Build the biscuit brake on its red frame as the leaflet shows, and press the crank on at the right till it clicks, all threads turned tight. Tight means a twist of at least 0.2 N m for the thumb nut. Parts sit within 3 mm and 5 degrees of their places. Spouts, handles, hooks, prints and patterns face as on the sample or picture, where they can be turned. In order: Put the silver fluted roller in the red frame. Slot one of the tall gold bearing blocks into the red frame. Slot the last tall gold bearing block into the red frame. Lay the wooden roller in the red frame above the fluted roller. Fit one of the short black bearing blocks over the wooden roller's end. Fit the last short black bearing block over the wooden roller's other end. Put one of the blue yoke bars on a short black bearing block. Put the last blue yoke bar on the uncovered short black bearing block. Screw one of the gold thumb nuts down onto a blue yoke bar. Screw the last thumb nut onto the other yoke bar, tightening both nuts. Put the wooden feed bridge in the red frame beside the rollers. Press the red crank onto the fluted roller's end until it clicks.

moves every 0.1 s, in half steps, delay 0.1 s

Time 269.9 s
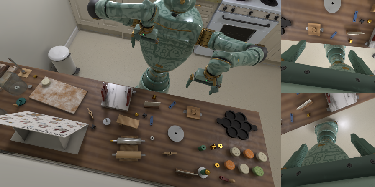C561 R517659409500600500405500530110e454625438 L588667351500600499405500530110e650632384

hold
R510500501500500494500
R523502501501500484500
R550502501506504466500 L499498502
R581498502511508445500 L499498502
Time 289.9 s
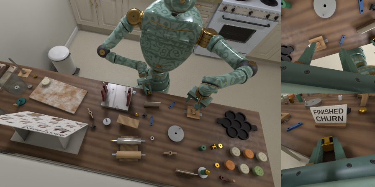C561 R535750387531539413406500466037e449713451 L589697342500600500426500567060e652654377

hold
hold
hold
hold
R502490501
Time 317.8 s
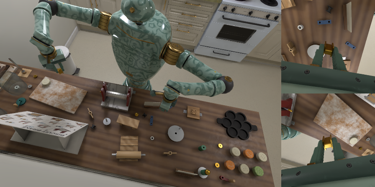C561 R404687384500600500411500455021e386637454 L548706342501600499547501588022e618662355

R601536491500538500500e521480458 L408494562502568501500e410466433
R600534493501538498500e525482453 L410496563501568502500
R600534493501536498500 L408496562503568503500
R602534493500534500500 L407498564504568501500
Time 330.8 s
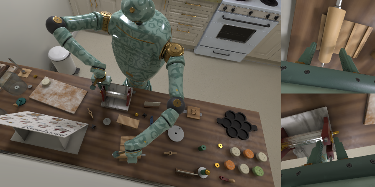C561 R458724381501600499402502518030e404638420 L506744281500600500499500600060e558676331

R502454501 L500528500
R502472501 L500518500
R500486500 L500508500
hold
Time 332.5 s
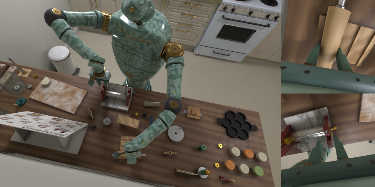C561 R457714381501600500402501518030e404632423 L506751281500600499499501600039e556680332

R501478498 L499474502
R502462494 L499452502
R501448490 L498432508
R502440486 L491420531e527452494
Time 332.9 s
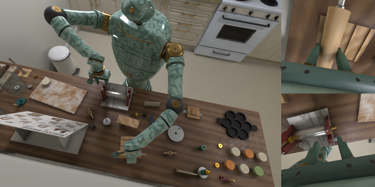C561 R458708380501600500402501518044e405630424 L506744281500600499499501600039e557677331

R503438484 L480416559e533448495
R504440480 L474424578e530452499
R505442476 L471432587
R506446475 L470434585
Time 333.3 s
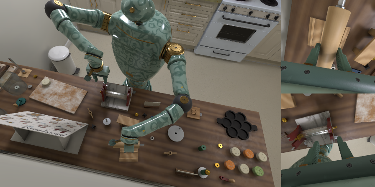C561 R458693375501600500402501518044e409622426 L500726297499600498499502600039e565665330

R508450475 L473434575
R506462481 L481448557
R503476489 L489466536
R504488495 L494484519
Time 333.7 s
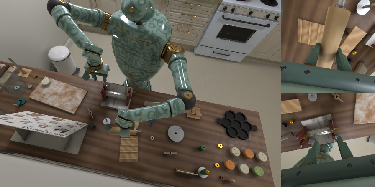C561 R459685371501600500402501518044e412620426 L496716308499600499499501600039e565659331

hold
R499500502
hold
L499496502
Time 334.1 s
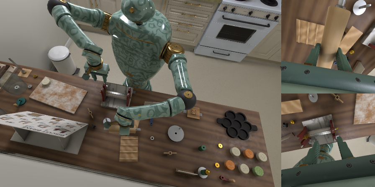C561 R460685370501600500402501518044e413619426 L495715309499600499499501600039e565658331

hold
B500498504
B502492516
B504484533
B507476547
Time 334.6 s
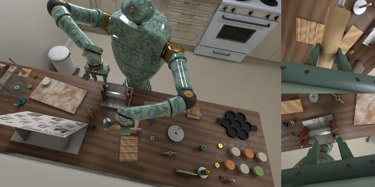C561 R460685370501600500401501516044e412619424 L497715309499600499497501600039e566658332

B508470558
R499498502498502499500 B509468564
B509467566
R502498501500500500500 B509470560
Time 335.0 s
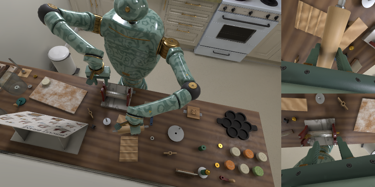C561 R462685364502600500400502500044e406619410 L509715311500600499480501598039e573658345

R500500500 B507474551
B505481538
B503489522
hold
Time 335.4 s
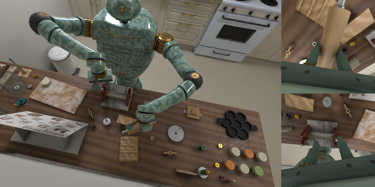C561 R465685359502600500401502483044e403619395 L520715315500600499464501593039e578658359

hold
hold
hold
hold
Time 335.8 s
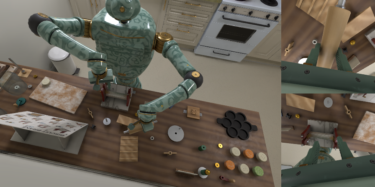C561 R466685359502600500402502483044e403619395 L521715315500600499464501593039e578658359

R495510494500496500500 L492494514500504500500
R489526482500490500500 L482490530500508500500
R479546465501480502500 L467482553500512500500
R471560450501466502500 L455474574500516500500
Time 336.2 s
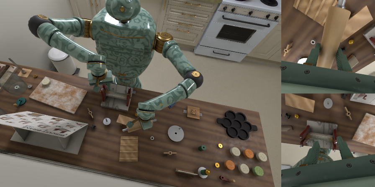C561 R465687357502600500402502479044e402622393 L519714318500600499467501594039e578657359

R469568438501454504500 L449470585502520501500
R466568431501448504500 L446468588502522501500
R468566427501444504500 L445466592502522501500
R468568427501440504500 L445468592502522501500
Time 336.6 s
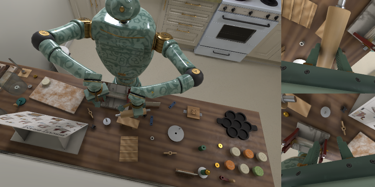C561 R459701344499600502414500450044e401636385 L508709335500600499480501598039e576652359

R467570429503442503500 L445474592502522499500
R465574435503446503500 L444482594502522499500
R465582450501452502500 L441490593500522500500
R466588469501462502500 L439500592500522500500
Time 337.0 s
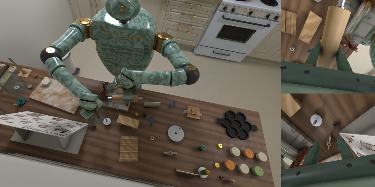C561 R451719326495600503446500416044e405658378 L494703357501600499499501600039e564644357

R469576486499476502500 L443516585502522501500
R476560497499488502500 L448532574501520502500
R487536502 L464534550501514502500
R497514503498498499500 L482528526502510501500
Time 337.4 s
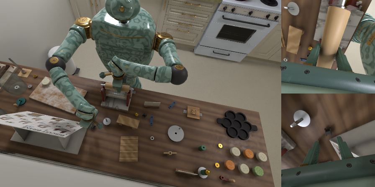C561 R445734323494600503460501409044e404667378 L483707372501600499513501599039e552644355

L495516511
R500498500
hold
L499498502
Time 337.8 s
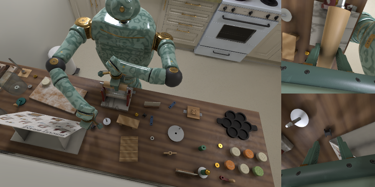C561 R445736324494600503460500408044e403668378 L480711375500600500517500599039e549647354

L499500502
L499508502
L499516502499500502500
L499526502
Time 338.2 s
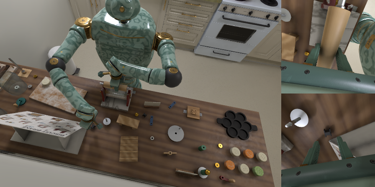C561 R445736324494600503460500408044e403668378 L480713375500600500517500599039e548648354

L501530502
L502528501498500499500
L500522500
L499514502
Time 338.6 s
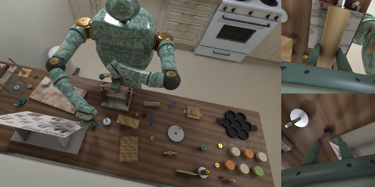C561 R445735324494600503460500408044e403668378 L480720375500600499517501599039e548653353

L499510502
hold
hold
L499498502
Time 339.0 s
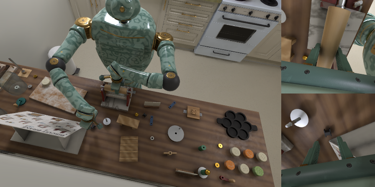C561 R445735324494600503460500408044e403668378 L480722375500600499517501599039e548654353

hold
L499500502
L499510502
L499520502
L500528500500500500500e501532496
L500526500e503532497
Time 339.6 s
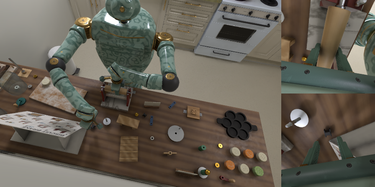C561 R445736324494600503460500408044e403668378 L480725375500600499517501598039e547656353

L500520500e498520499
L499514502e498510499
hold
hold
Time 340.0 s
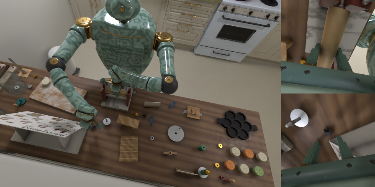C561 R445735324494600503460500408044e403668378 L480730375500600499517501599039e547661352

hold
L499500502500500500511
L499498502
hold
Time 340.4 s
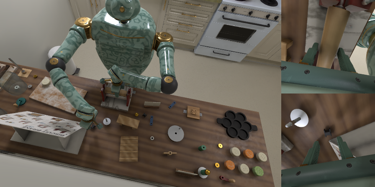C561 R445735324494600503460500408044e403668378 L480730375500600499517501599050e547661352

hold
hold
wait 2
R503492503 L500490500
R506482508 L502476501
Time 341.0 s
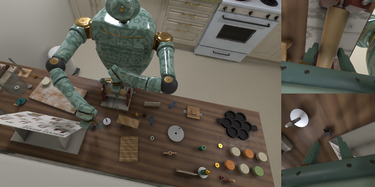C561 R445735324494600503460500408044e403668378 L480730375500600499517501599050e547661352

R510468514 L502456501
R515456519 L501442496500498500500
R517448520e499458502 L503442470500484500500
R519448520 L507454437500468500494
